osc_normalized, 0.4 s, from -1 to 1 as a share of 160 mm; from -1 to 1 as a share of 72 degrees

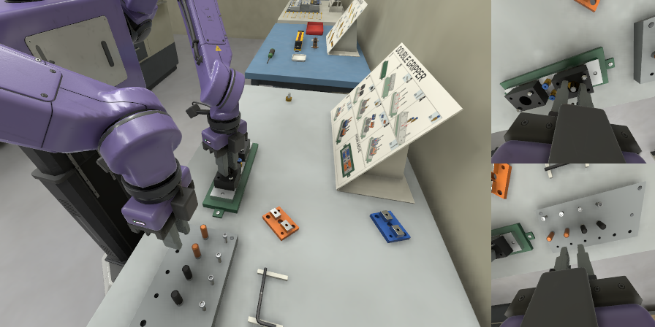R 439 -246 122, 0 0 -100, -1 -100 0, 19. L 450 -22 76, -1 1 -100, -47 -88 0, 21. Base. Camera 606 -409 471, -20 71 -68, 96 27 0

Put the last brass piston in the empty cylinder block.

[0.000, 0.000, 0.000, 0.000, 0.000, 0.000, 0.60, 0.051, 0.301, 0.177, 0.000, 0.000, 0.000, 0.32, 0.000, 0.000, 0.000]
